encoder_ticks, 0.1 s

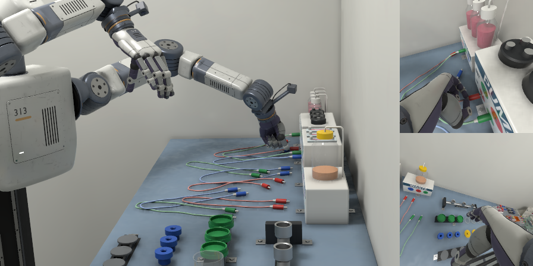R joints 124 8 -79 95 -92 101 -93, 444 76 345, 0 0 -100, 100 0 0, 96, tips 15 -12 123, 21 106 124, 4 106 125, -13 107 122, -28 104 102. L joints 24 101 -45 90 68 -68 141, 399 722 30, 46 5 -88, 58 -77 27, 0, tips 16 -37 106, 19 -53 108, 7 -44 64, -10 -42 58, -22 -41 52. Torso joints 626. Base. Camera 1455 -972 614, -62 74 -25, 78 63 -5
3463,2136,1150,3133,1006,3196,992,96,15,-12,123,21,106,124,4,106,125,-13,107,122,-28,104,102,2327,3194,1541,3071,2827,1273,3655,0,16,-37,106,19,-53,108,7,-44,64,-10,-42,58,-22,-41,52,626,0,0,2048

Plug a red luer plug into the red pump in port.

3461,2134,1148,3128,1004,3194,989,96,15,-12,123,21,106,124,4,106,125,-13,107,122,-28,104,102,2330,3168,1568,3050,2813,1248,3639,0,18,-44,103,20,-47,105,7,-45,63,-10,-43,57,-21,-41,52,626,0,0,2048
